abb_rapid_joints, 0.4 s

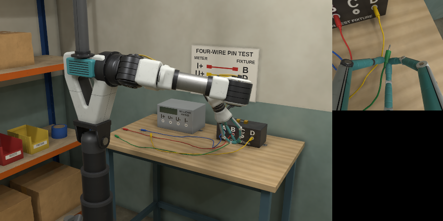R joints 66 71 -78 105 -129 74 0, 547 -430 81, 37 -30 -88, -74 -66 -9, 5, tips 0 -14 199, 7 4 199, -2 4 196. Torso joints 462. Base. Camera -990 -990 716, 81 51 -28, 53 -85 0
MoveAbsJ [65.8,70.7,-78.4,104.9,-129.2,73.9,0.2], vmax, fine, tool0;
g_MoveTo 4.8;
Set_thumb [0.0,-14.1,199.1];
Set_index [6.5,4.1,198.8];
Set_middle [-2.1,4.2,196.5];
Set_torso [462.0];
Set_base [0.0,0.0,0.0];

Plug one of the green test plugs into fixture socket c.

MoveAbsJ [66.3,66.5,-78.9,92.1,-122.5,59.5,-26.8], vmax, fine, tool0;
g_MoveTo 26.5;
Set_thumb [0.0,11.9,189.1];
Set_index [-20.5,-15.0,183.8];
Set_middle [19.9,-15.9,183.5];
Set_base [0.2,0.0,0.0];
